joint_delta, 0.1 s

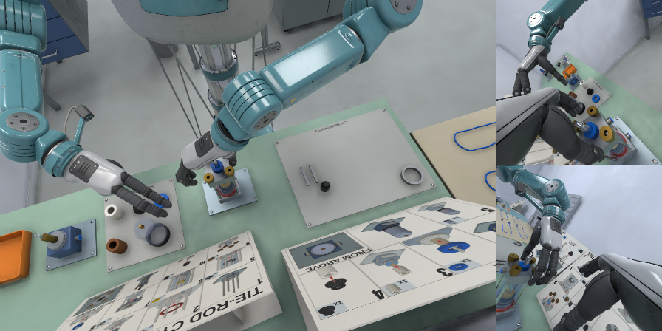R joints 42 18 -46 68 91 -46 -49, 522 -1 204, 4 47 -88, 44 78 44, 96, tips 15 -12 123, 21 106 124, 4 106 125. L joints 40 33 -56 94 62 -58 -22, 442 94 160, 0 0 -100, -42 91 0, 74, tips 20 0 124, 21 -89 125, 4 -89 125. Torso joints 509. Base. Camera 659 256 669, -42 -15 -90, -14 99 -10

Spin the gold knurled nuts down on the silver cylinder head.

R499502500504499501502500t500500500i500500500m500500500 L521507515438561501420495t494495500i500500500m500500500
